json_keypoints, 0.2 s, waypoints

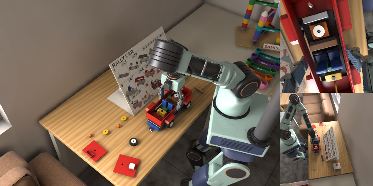R 295 -107 79, 0 0 -100, -92 40 0, 91. Base. Camera 192 845 1138, 18 -66 -73, -96 -28 1
{"arm": {"points": [295.0, -107.0, 198.9, 345.9, -129.4, 79.0, 244.2, -85.0, 78.9]}, "base": [0.0, 0.0, 0.000]}

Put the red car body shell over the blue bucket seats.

{"arm": {"points": [294.7, -107.0, 194.2, 341.4, -127.5, 74.3, 248.5, -87.0, 74.1]}}
